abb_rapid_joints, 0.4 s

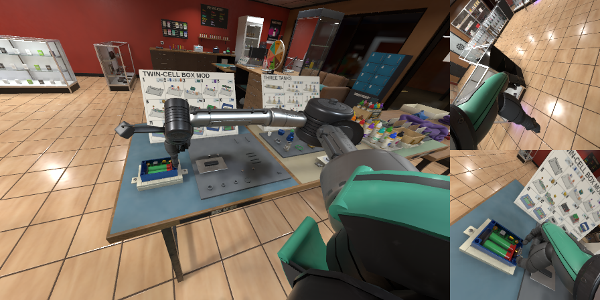R joints 103 59 -93 123 54 -86 85, 507 -200 67, 3 -2 -100, 94 -35 3, 18, tips 15 24 124, 15 70 126, 6 43 74, -10 40 65, -22 39 59. L joints 110 67 -60 106 69 -112 57, 477 360 298, 0 0 -100, -85 -53 0, 96, tips 15 12 123, 21 -106 124, 4 -106 125, -13 -107 122, -28 -104 102. Torso joints 227. Base. Head -40 30. Camera 133 -58 393, 58 -56 -59, -64 -76 9
T_ROB_R: MoveAbsJ [103.0,58.9,-92.6,122.9,53.9,-86.4,85.4], vmax, fine, tool0;
T_ROB_R: g_MoveTo 17.8;
T_ROB_R: Set_thumb [15.2,23.6,124.3];
T_ROB_R: Set_index [15.3,69.8,125.7];
T_ROB_R: Set_middle [5.9,43.1,73.7];
T_ROB_R: Set_ring [-10.1,40.2,65.2];
T_ROB_R: Set_little [-21.6,39.3,59.2];
T_ROB_L: MoveAbsJ [110.2,67.3,-60.3,105.6,68.8,-112.4,57.4], vmax, fine, tool0;
T_ROB_L: g_MoveTo 96.0;
T_ROB_L: Set_thumb [15.1,12.0,123.1];
T_ROB_L: Set_index [21.1,-105.7,124.2];
T_ROB_L: Set_middle [4.0,-106.2,125.3];
T_ROB_L: Set_ring [-12.5,-106.9,121.5];
T_ROB_L: Set_little [-28.1,-104.4,102.2];
Set_torso [227.4];
Set_base [0.0,0.0,0.0];
Set_head [-40.3,29.9];

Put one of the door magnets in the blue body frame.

T_ROB_R: MoveAbsJ [103.5,58.9,-92.0,122.8,54.7,-87.0,84.9], vmax, fine, tool0;
T_ROB_R: g_MoveTo 18.1;
T_ROB_R: Set_thumb [15.3,23.3,124.3];
T_ROB_R: Set_index [15.2,69.6,125.7];
T_ROB_R: Set_middle [5.7,43.1,73.9];
T_ROB_R: Set_ring [-10.1,40.2,65.7];
T_ROB_R: Set_little [-21.4,39.5,59.3];
